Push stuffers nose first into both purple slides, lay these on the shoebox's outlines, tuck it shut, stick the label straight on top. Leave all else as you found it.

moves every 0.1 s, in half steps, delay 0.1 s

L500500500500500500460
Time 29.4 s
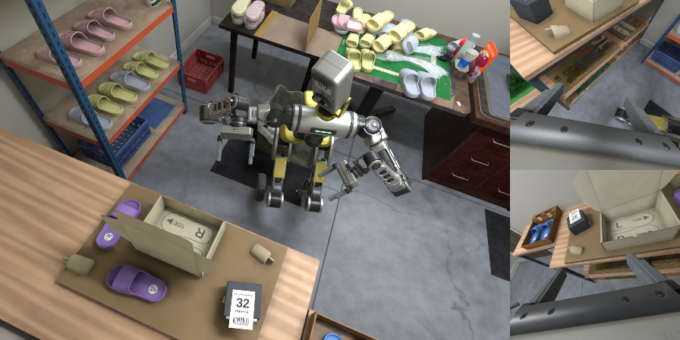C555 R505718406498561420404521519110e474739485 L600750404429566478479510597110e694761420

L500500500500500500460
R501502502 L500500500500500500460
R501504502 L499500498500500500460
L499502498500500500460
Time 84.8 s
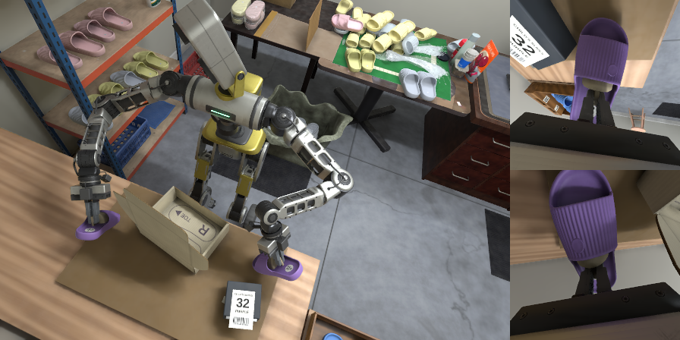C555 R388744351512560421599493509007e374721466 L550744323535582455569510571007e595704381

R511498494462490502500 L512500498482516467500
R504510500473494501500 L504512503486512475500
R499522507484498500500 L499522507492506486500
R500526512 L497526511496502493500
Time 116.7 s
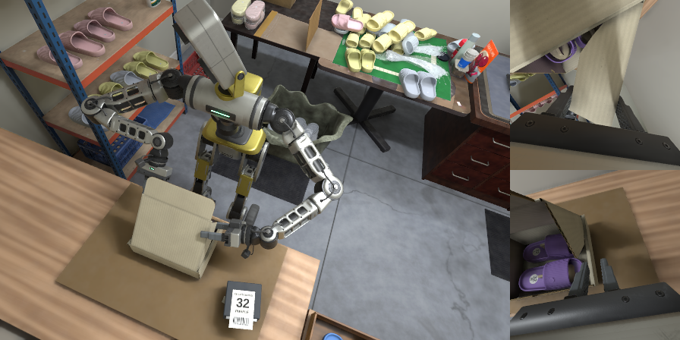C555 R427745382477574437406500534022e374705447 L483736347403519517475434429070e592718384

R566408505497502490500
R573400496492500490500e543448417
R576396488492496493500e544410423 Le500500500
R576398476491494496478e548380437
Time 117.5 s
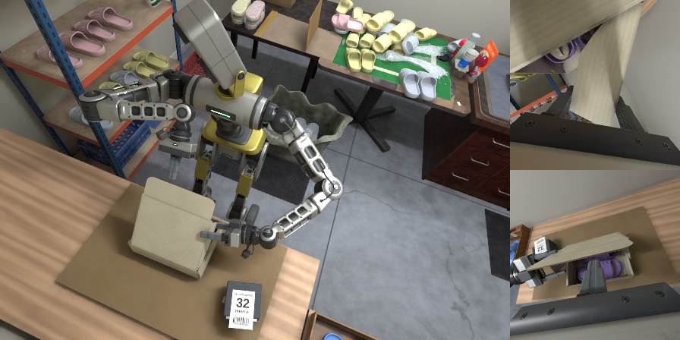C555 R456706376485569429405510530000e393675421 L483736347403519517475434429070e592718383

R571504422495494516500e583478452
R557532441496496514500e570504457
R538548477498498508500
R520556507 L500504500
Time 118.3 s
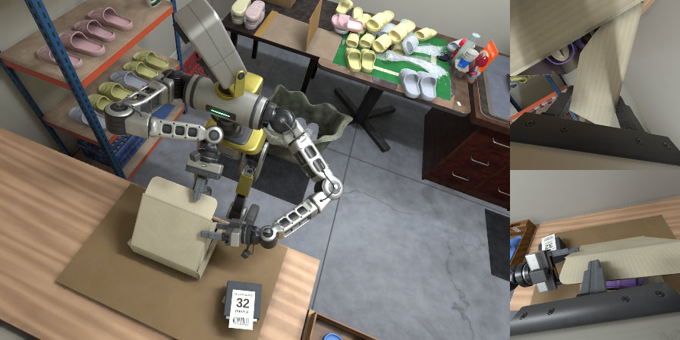C555 R475717364480563425403500526000e414674408 L483737348403519516475432431070e592719384

R489582481
R485570469
R480552456
R475532443e489512504
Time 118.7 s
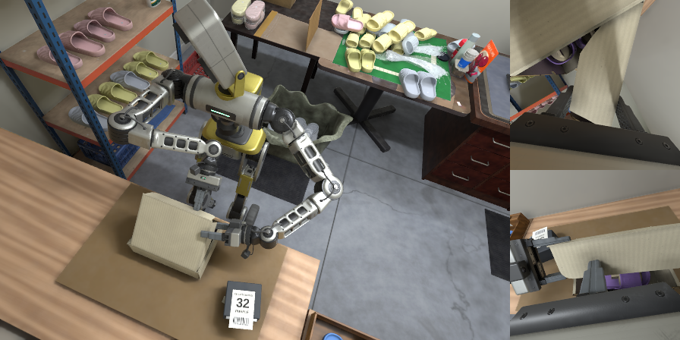C555 R474731361480563425403500526000e414682406 L483737348403519517475432431070e592719384

R474512437e491498505
R480496452e491496505 L502502504502502499500
R490498485 L503506505498504501500
R502508517 L505510509494504501500
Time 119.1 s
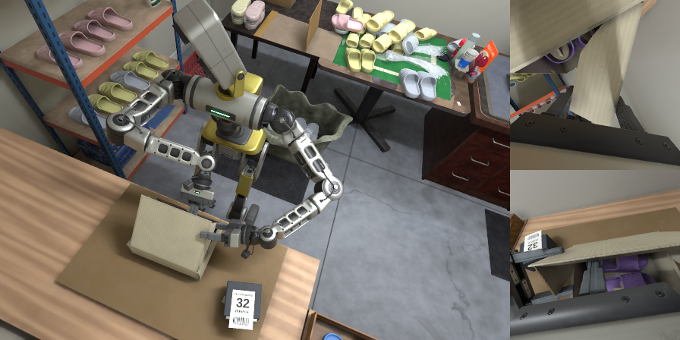C555 R470735350480564426403500526000e413683407 L483737347403519516475434429070e592718383

R513520545 L504516511490502503500
R522522561 L505520513486502503500
R525516566 L506524515482504505500
R524508560 L506524515482504505500
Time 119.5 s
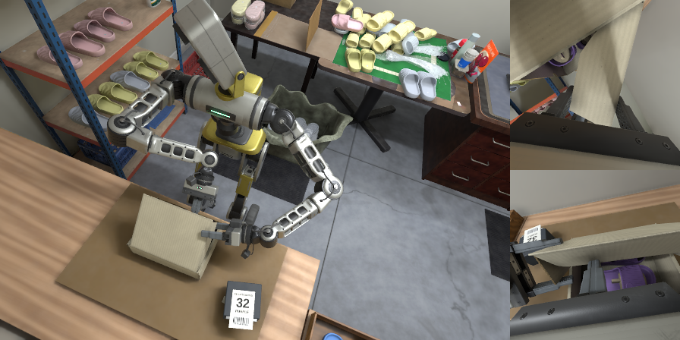C555 R473738358481564426403500526000e414685406 L483739348403517515477429433070e592720385

R521500546 L505522513485502501500
R514496529 L505516509488502500500
R505498513
L501508502
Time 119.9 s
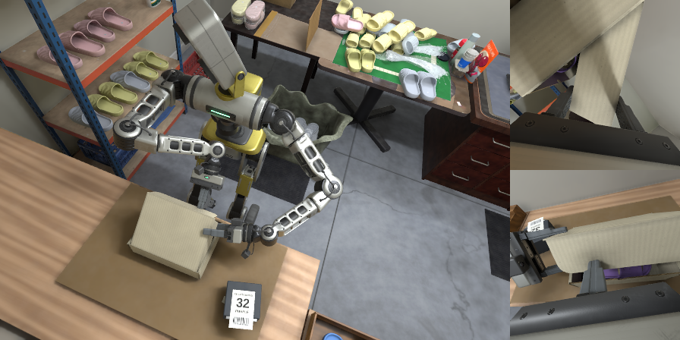C555 R477738368480564426403500526000e418686404 L484742350402515513480422440070e593723388

hold
hold
L500500500500500500500
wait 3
L500500500500500500520
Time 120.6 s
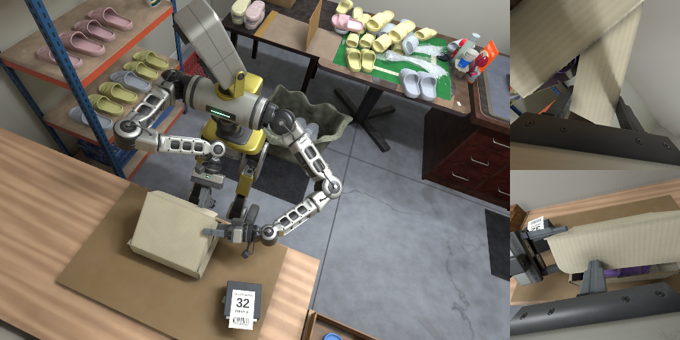C555 R477738369480564426403500526000e418687404 L484742350402514513481422441070e593723388

hold
hold
hold
L502502499497504495500
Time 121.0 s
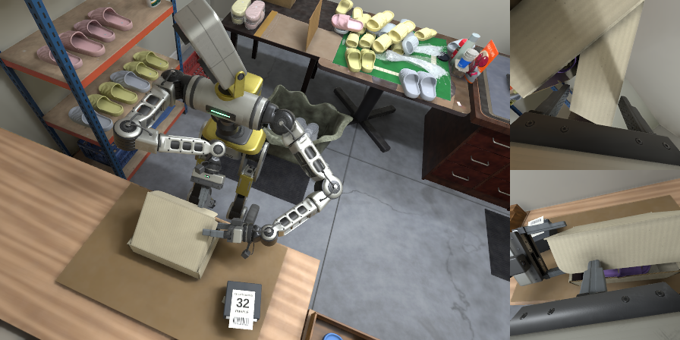C555 R477738369480564426403500526000e418687404 L484742350402514513481422441090e593723388

R499500498 L505510502492512486500
R499502498 L512514500489520476500
R497508499 L515514499484526467500
R497516504 L519512497480532463500
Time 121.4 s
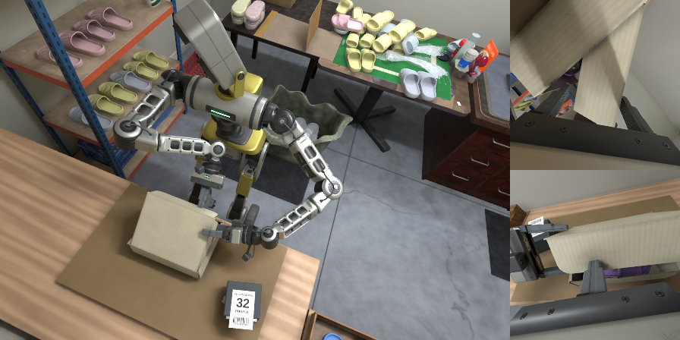C555 R477738369480564426403500526000e418687404 L486744350407528522465422449090e592720385

R499524507e512492498 L519512497476534461500
R500526509e514482497 L518510495474530462500
R500528504 L516510496474526466500
R499530498 L512512498478520476500
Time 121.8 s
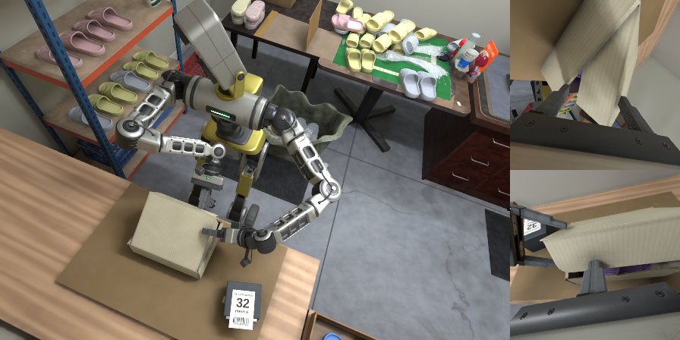C555 R477743370480564426403500526000e419685404 L490746349425557534434429474090e587713377

R496532493 L507518501480510488500
R496530493 L505522504481504499500
R498528492 L503526505482502505500
R500524496 L503526505483500507500
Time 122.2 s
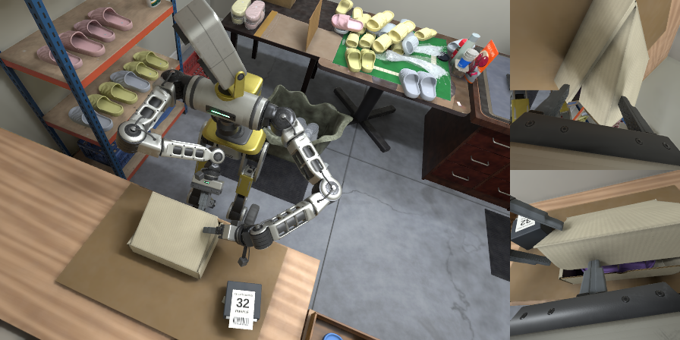C555 R476750369480564426403500526000e420689404 L491750350432567530428432490090e586710376

R499518498 L502526504483500507500
R502516504 L502526504482500505500
R504512507 L502526504481500506500
R504506511 L501526502481500506500
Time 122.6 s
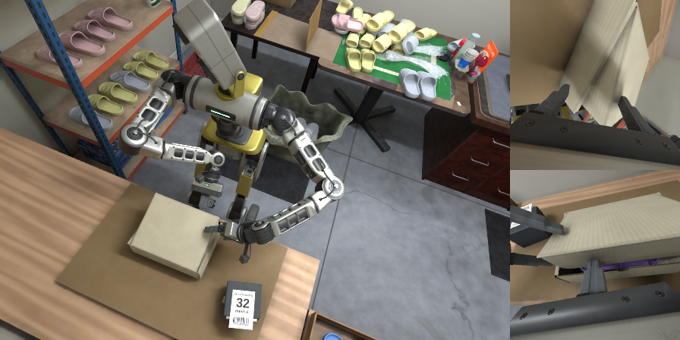C555 R477754369480564426403500526000e420692403 L491755351429567520431427499090e590712379

R506498519 L501526502482500505500
R503488526503496501500 L500528500482500508500
R491476530507490501500 L499530498479502507500
R470466528511480499500e440456524 L501530497479502507500
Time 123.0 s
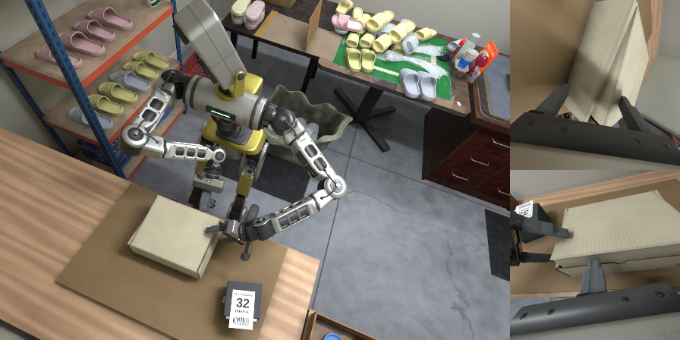C555 R477753374482565426403500524000e421692403 L491761351425565511436424510090e593714382

R446458525516466500500e394438552 L500530496479500507500
R432456521521458500500e365438583 L500530496479500507500
R431464515522456499500e366454606 L500524496482500505500
R443472509518462499500 L498516496488500502500
